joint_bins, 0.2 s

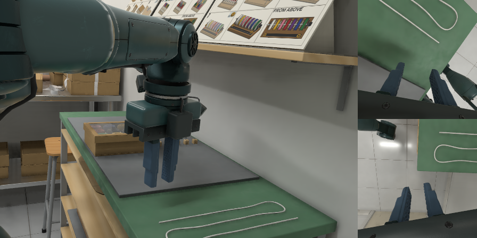R joints 111 70 -105 122 -80 88 -64, 373 -280 161, 1 5 -100, 90 43 3, 24. L joints 93 9 -98 87 -83 71 17, 437 -72 93, -2 -21 -98, -86 -49 13, 46. Torso joints 388. Base. Camera 241 -758 369, 30 93 -22, 95 -29 9

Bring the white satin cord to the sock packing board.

137 126 121 128 129 129 120 56 127 120 126 118 130 131 152 107 128 128 128 128
